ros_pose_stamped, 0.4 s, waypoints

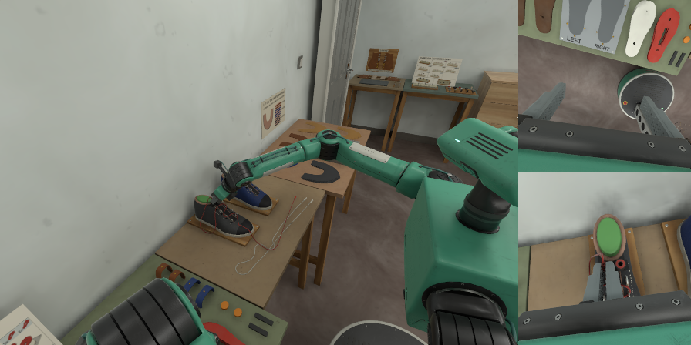R 834 -90 144, 64 -1 -77, -5 -100 -2, 5. L 454 533 368, 0 0 -100, 0 -100 0, 110. Base. Camera 314 599 817, 35 -76 -54, -91 -41 -2
right_pose: {position: {x: 0.8337, y: -0.0904, z: 0.1444}, orientation: {x: -0.940, y: 0.027, z: -0.339, w: 0.003}}
right_gripper: {position: 0.0055}
left_pose: {position: {x: 0.4542, y: 0.5334, z: 0.3675}, orientation: {x: 1.000, y: 0.000, z: -0.001, w: 0.001}}
left_gripper: {position: 0.1100}
base: {forward: 0.0000, left: 0.0000, turn_left: 0.000}

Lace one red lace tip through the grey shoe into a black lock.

right_pose: {position: {x: 0.8340, y: -0.0917, z: 0.1446}, orientation: {x: -0.945, y: 0.028, z: -0.326, w: 0.001}}
right_gripper: {position: 0.0003}
left_pose: {position: {x: 0.4561, y: 0.5331, z: 0.3671}, orientation: {x: 1.000, y: 0.000, z: -0.001, w: 0.000}}
base: {forward: 0.0000, left: -0.0002, turn_left: 0.000}
